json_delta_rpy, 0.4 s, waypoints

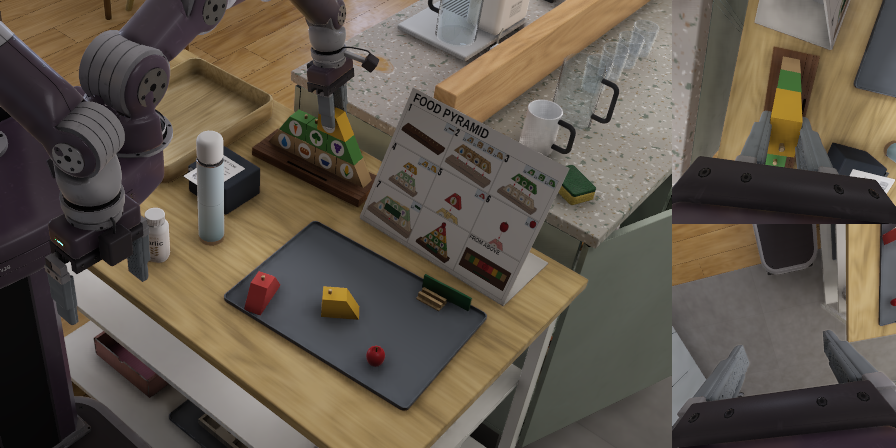R 341 -71 432, 0 0 -100, 0 100 0, 94. L 33 710 149, 17 2 -98, 14 -99 0, 33. Base. Camera 1055 -531 1284, -47 59 -66, 74 67 7

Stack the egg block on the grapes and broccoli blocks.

{"right": {"position": {"x": 0.0, "y": -0.2, "z": 0.2}, "rotation": {"roll": 0.1, "pitch": 0.0, "yaw": 0.0}}, "left": {"position": {"x": -0.3, "y": -0.3, "z": -0.2}, "rotation": {"roll": 0.1, "pitch": 0.0, "yaw": 0.0}, "grip": 0.48}, "base": {"forward": 0.0, "left": 0.1, "turn_left": 0.0}}
